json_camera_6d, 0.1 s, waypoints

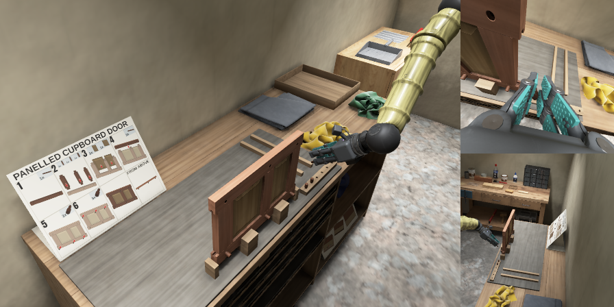R 287 8 1148, -57 21 79, 66 -46 60, 11. Base. Camera 918, 0 -79 -61
{"arm": {"position": [0.287, 0.008, 1.148], "rotation": [-0.494, -0.861, -0.121, 0.657, -0.461, 0.596], "gripper": 0.011}, "base": [0.000, 0.000, 0.000]}

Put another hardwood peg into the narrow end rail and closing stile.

{"arm": {"position": [0.278, 0.003, 1.102], "rotation": [-0.294, -0.886, -0.359, 0.662, -0.459, 0.592], "gripper": 0.000}, "base": [0.000, 0.000, 0.000]}
